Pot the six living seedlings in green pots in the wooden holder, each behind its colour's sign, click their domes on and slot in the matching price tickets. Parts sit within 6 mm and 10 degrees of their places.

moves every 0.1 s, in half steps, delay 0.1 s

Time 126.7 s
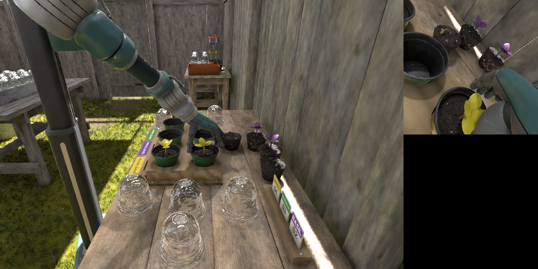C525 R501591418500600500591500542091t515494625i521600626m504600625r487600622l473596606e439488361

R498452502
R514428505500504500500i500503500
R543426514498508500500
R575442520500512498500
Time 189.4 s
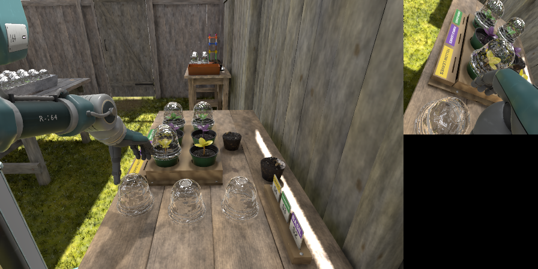C525 R451586377500600500526500597096t515490624i521605624m504606625r488607622l472604602e432510277

Ri500499500
Ri500502499
Rt500499500i500501500
Ri500499500
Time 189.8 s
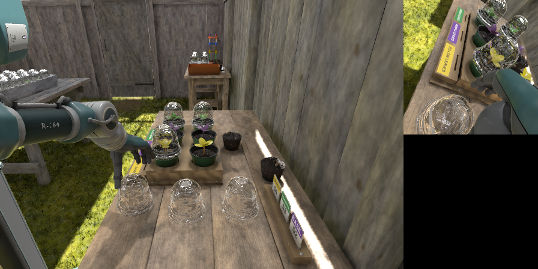C525 R451588377500600500526500597096t515488623i521604624m504606625r488607622l472604602e432511278

Ri500500501
R500500502i500502499
Ri500502500
Rt500501500i500501500
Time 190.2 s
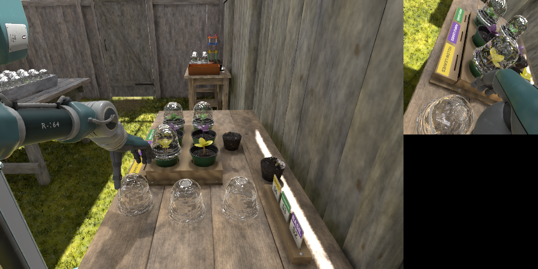C525 R451588377500600500526500597096t515487623i521605624m504606625r488607622l472604602e432511278

hold
hold
R494522508
R495546512
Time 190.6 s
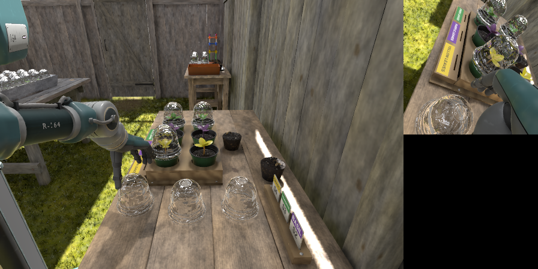C525 R451588377500600500526500597096t515488623i521604625m504606625r488607622l472604602e432511278

R495566512
R498568506t500508502i500497501m500496501r500497500l500498501
R498562502t500514502i500492501m500491501r500492500l500494503
R498550500t500509501i500489500m500488500r500489500l500492504
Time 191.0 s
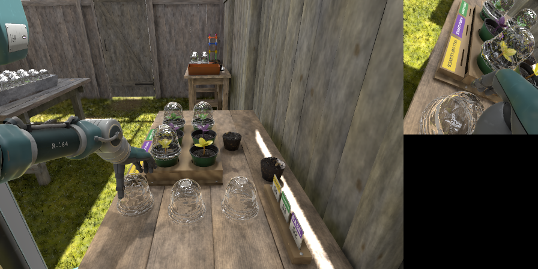C525 R451600379499600500526500597096t515490623i521603625m504605625r488606622l472604603e431519281

R498530500t500505500m500489500r500489500l500496502
Rt500503501i500506499m500503500r500499500
hold
Rm500505500
